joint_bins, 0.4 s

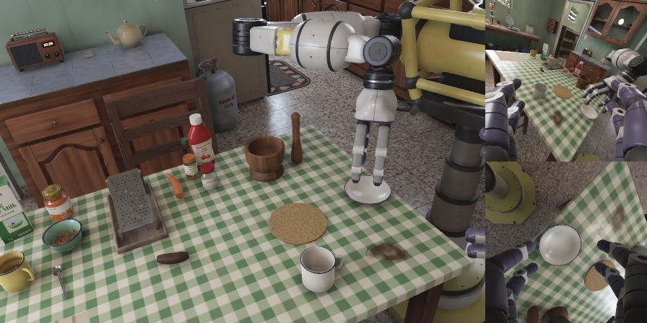R joints 99 33 -85 138 -94 87 -105, 461 -93 93, 26 15 -96, 83 48 29, 143, tips 29 -84 235, 29 84 235, -29 84 235, -29 -84 235. L joints 28 39 7 123 -77 76 -95, 618 265 298, 33 -92 -20, -87 -38 33, 202, tips 29 117 235, 29 -117 234, -29 -117 234, -29 117 234. Torso joints 470. Camera 1315 458 823, -48 -67 -57, -77 63 -10

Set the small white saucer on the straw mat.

127 128 127 128 126 128 128 181 128 128 128 128 128 128 128 128 128 128 128 128 128 128 128 128 128 128 128 255 128 128 128 128 128 128 128 128 128 128 128 128 128
